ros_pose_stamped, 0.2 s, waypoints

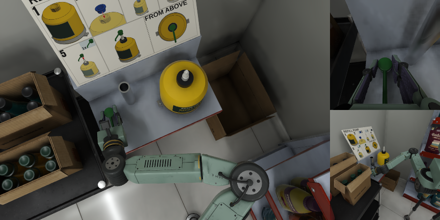R 740 -102 42, 77 -22 -59, -27 -96 0, 34. Base. Camera 488 -169 1005, 17 -11 -98, -53 -85 0
pose: {position: {x: 0.7405, y: -0.1019, z: 0.0425}, orientation: {x: 0.884, y: -0.123, z: 0.447, w: 0.062}}
gripper: {position: 0.0341}
base: {forward: 0.0000, left: 0.0000, turn_left: 0.000}

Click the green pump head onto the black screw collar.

pose: {position: {x: 0.7405, y: -0.1019, z: 0.0725}, orientation: {x: 0.884, y: -0.123, z: 0.447, w: 0.062}}
gripper: {position: 0.0240}
base: {forward: 0.0000, left: 0.0001, turn_left: 0.000}
